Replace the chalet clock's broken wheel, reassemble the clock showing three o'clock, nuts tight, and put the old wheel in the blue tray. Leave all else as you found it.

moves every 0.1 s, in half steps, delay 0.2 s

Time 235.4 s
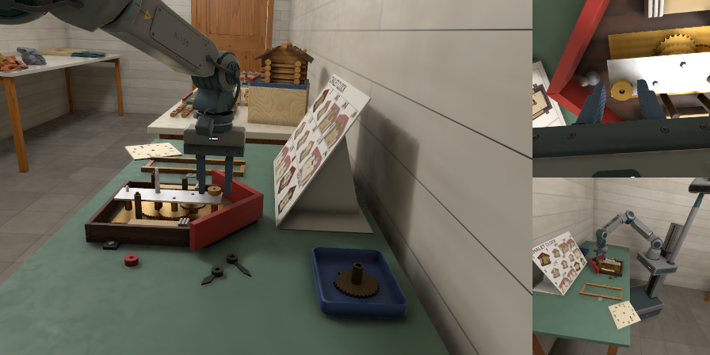C520 R478578430500600500401500490039e430489363

R498500499501386498500
R500500500500388500500e513530482
R500500500500388500500
R501500498501396498461
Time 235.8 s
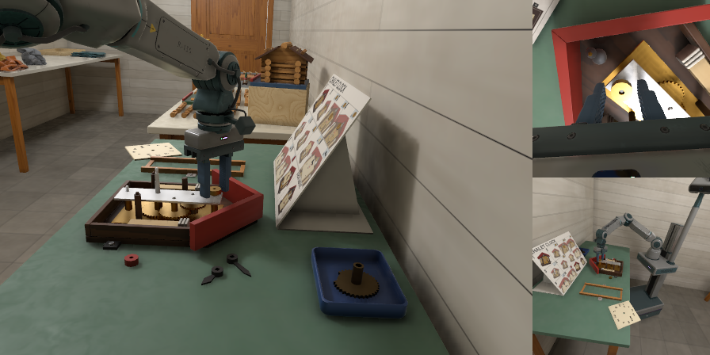C520 R479578430500600500442500419039e433495359

R500500500501434498500
hold
hold
R500500500500508500500
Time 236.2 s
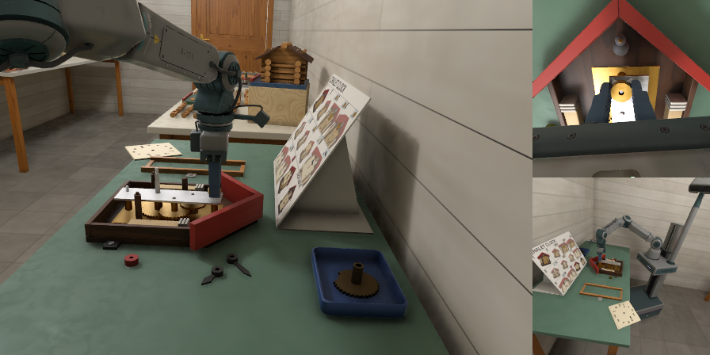C520 R479578430500600500505500400025e435499356

R500500500499546502500e497496503
R500500500499590502500
R500500500499610502500
R499500502499612502500e488474516
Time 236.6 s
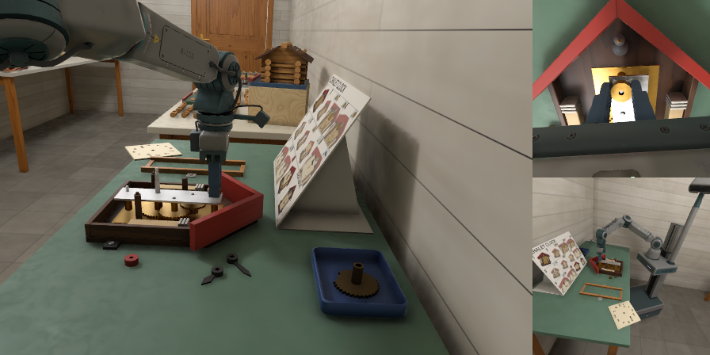C520 R479578430500600500495500400024e435499357

R499500502499612502500
R499500502499614502500e489476519
R500500503499614502500
R500500503500612503500
